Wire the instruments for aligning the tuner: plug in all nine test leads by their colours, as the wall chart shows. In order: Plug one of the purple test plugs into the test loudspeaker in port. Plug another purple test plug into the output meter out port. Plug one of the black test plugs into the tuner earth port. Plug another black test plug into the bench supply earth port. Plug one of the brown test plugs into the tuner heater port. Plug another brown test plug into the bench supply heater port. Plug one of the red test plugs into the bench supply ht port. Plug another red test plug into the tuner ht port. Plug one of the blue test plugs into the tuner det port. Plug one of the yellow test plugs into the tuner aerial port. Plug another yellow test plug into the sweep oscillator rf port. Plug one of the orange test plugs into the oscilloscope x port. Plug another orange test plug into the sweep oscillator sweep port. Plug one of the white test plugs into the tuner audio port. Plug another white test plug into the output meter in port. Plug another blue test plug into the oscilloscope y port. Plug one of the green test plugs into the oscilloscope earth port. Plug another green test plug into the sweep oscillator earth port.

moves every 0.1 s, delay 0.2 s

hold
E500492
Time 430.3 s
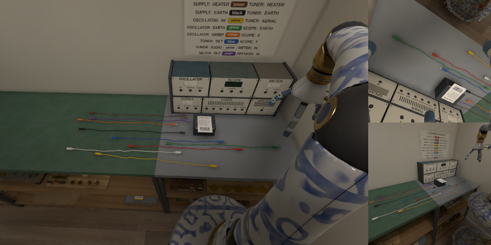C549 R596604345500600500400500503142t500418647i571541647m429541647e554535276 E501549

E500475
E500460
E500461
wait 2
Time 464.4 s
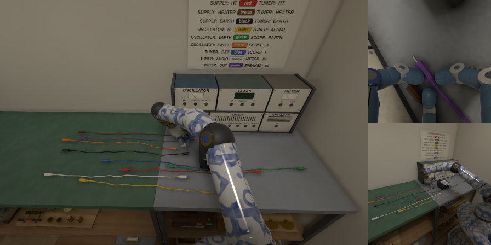C539 R512656405553584516420555476015t500484633i514507633m486507633e528584332 E501539

Ri499500500m505497500
hold
Rt500501500i497500499m502500499
Rt500504499i494498497m504499497
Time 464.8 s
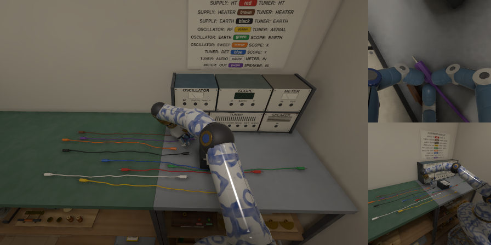C539 R512656404553583516420555476011t500483632i511505633m490505633e527584332 E501539

Rt500504498i493498496m505498496
hold
Rt500503499
hold
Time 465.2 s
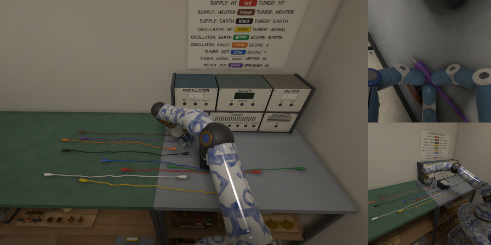C539 R512656404553583516420555476009t500485631i511505633m491504633e527584332 E501539

hold
R501487501501496499500
R501469500501492499500
R504451497502488500500t500502500i494498497m505498497
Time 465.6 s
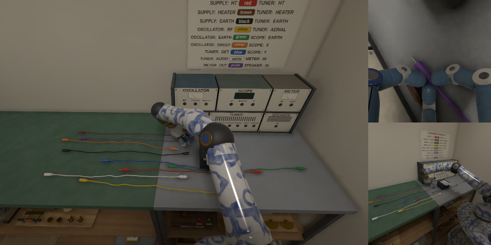C539 R513656404553583516420555475007t500486631i510505633m491504632e528583331 E501539

R511444495502484500500t500502499i493497496m506498496
R529454490501482499500t500503499m507497496e537456470
R547470485501482498500t500503499i492496495m508497495
R558485482501483499500t500504499i491496494m509497494
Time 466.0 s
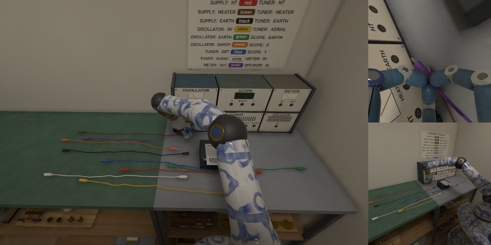C539 R516635403549582529427557461005t500488631i509504632m491503632e538565321 E501539

R562494482501484499500t500504498i490495493m510496493
R564498487501485499500t500503499i489496493m511496493
R564499491501485499500t500504498i488495492m512496492
R565499495501485499500m513496491
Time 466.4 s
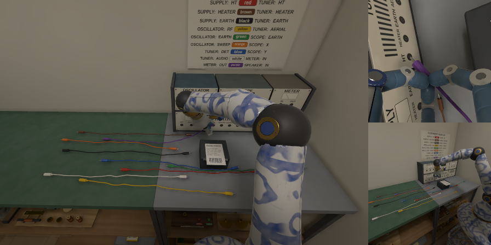C539 R541629397541580543441559445002t500491629i509503632m492502632e555550301 E501539

R565499499501485499500t500505497i487495490m514495490e528493472
R565499500501485500500i486494489
R566498501501485499500t500506497i485494489m515494489
R567498501501485499500i485494488m516494488
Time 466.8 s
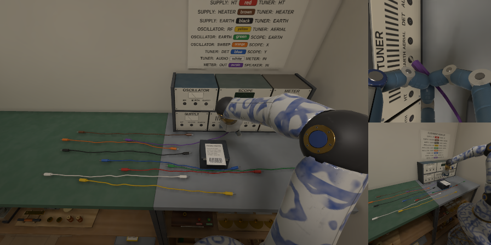C539 R569629395531579552456561434001t500491630i508502633m492502633e567546288 E501539

R567499501502485499500t500507496i484493487m517494487
R568498501502485499500t500508495i483493486m517493486
R567499501502485498500i482492486m518493485
R565503502502484499500t500509494i482492484m519492484
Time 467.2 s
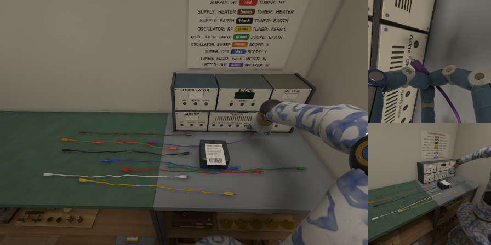C539 R597628396519578559472562427001t500492630i508502633m492502633e587552281 E501539

R559508504502484499500i481491484
R545521510502484499500t500510493i480491482m520491482
R527533516502485498500m521491482
R513534516502489498500t500511493i479490481m522491481
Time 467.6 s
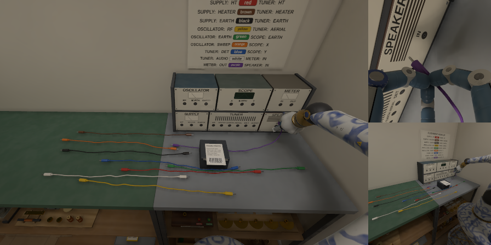C539 R623631397505577564490564424001t500492630i508502633m492502633e610574278 E501539

R503527513501492499500t500511492i479490480m522490480
R500515507t500512491i478489479m523490479
Ri477489478m523489478
hold
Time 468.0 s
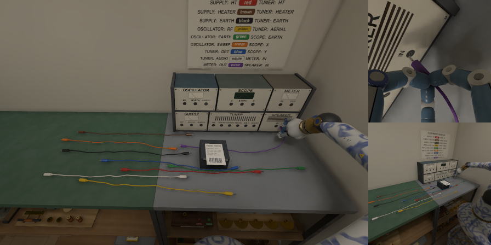C539 R628644403496576565503565424000t500492630i508502634m492502634e616587283 E501539

hold
hold
Rt500513491
Rm524490478
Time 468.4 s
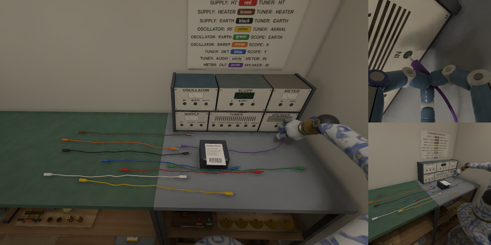C539 R628644403496576565503565424000t500492630i508502634m492501634e616586283 E501539

R499499501
hold
hold
hold
